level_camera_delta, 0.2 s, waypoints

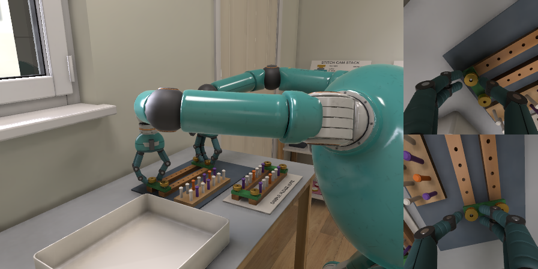R 15 390 1079, 0 100 1, -68 -1 73, 29, tips 0 -24 145, 12 23 146, -12 23 147. L -166 393 929, 0 100 -1, 95 1 31, 30, tips 0 24 145, 12 -23 147, -12 -23 146. Base. Camera 445, -1 27 96, 100 2 0

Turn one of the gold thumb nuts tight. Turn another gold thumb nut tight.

R501500501500446499501t500500500i500500500m500500500 L500499501500447501501t500500500i500500500m500499500
